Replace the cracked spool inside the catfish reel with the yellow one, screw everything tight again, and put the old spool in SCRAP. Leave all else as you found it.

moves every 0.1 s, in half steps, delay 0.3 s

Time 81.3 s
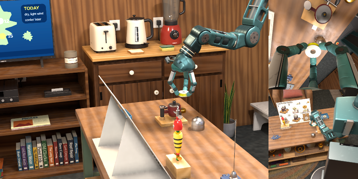C517 R546634684500600500599500516036t500474652i522513652m476514652e620584719

R483528545502516502500m508495497
R493516522
R498506506500502500500
hold
hold
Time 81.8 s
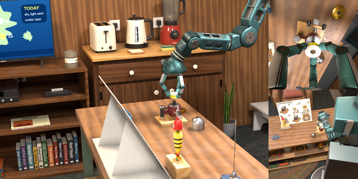C517 R540642703500600500600500496036t500474652i522513652m476514652e619585726

R500510498
R498524498
R498530498
R500526500
R500522500
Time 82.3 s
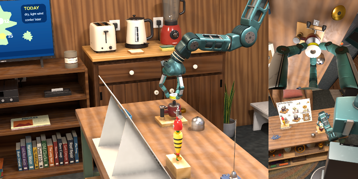C517 R540644703500600500600500496036t500474652i522513652m476514652e619585726

R502518500
R500508500
hold
R500500500
hold
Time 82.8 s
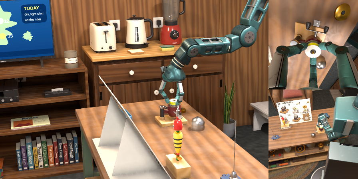C517 R540650703500600500600500496036t500474652i522513652m476514652e618585726

Rt500504499i494497498m506496498
Rt500501499i498499499m502499499
Rt500499500i501500500m499500500
Rt500499500i501501500m499501500
Rt500498500i501501500m498501500
R500498500500502500500t500498500i502501500m498501500
R500492500t500494500i506503500m495503500
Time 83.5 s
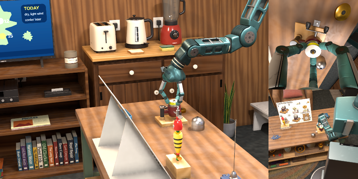C517 R540650703500600500600500496039t500473652i523513653m475515652e618585726

R500474500t500489500i510506500m491505500
R502458504t500489500i511506500m491505500
R509458525500504500500
R517468551500510500500
R527482582500518500500
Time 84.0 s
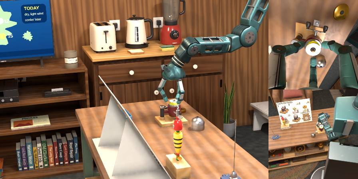C517 R540648703500600500600500495051t500466653i529516653m470517652e619585726

R532496602500524500500t500499500
R536524608500526498500
R533550598502524498500
R524578571502518500500
R513592545502512500500
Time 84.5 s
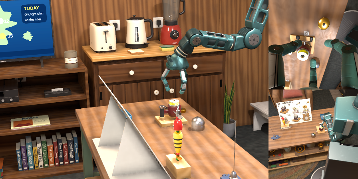C517 R546641721499600500598501481067t500458653i536521653m464521652e626589732

R507584520
R502560506
R500532502
hold
hold
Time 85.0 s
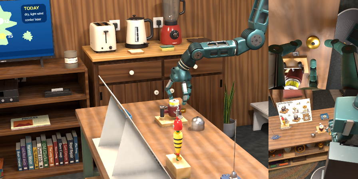C517 R550661735500600500595500470067t500458653i536521653m464521652e631590737

hold
R502516498t500503500i497498500m502499500
R502532496t500505500i495497500m504498500
R502538496t500505500
R500530498t500505500i495497500m504498500
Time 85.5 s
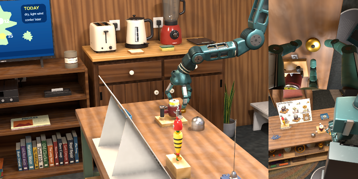C517 R550663735500600500595500470067t500458653i536521653m464521652e631590737

R500516500t500505500i495497500m504498500
Rt500505500i495497500m504498500
Rt500505500i495497500m504498500
Rt500505500i495497500m504498500
Rt500505500i495497500m504498500
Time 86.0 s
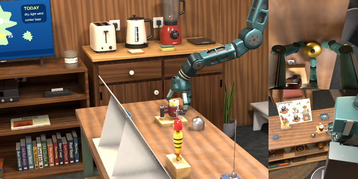C517 R551670734500600501595500470052t500466653i529517653m469518652e629590736

Rt500500499i499500500m504498500
Rt500504499i495497498m504498499
Rt500507497i490494496m508496497
Rt500511496i487492494m511494495
Rt500510497
hold
